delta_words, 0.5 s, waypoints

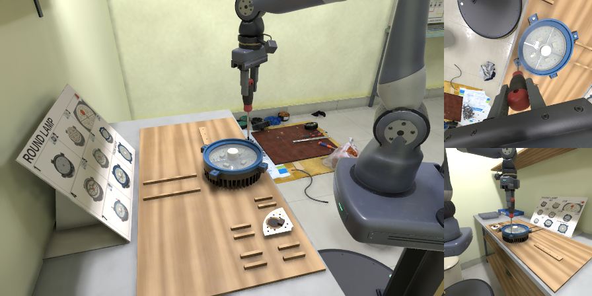R 72 302 816, -1 100 0, -65 0 -76, 31. Camera 545, -1 52 85, 100 2 0

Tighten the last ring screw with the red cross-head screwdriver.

R right 2 down 2 away 2 cw 42 close 10
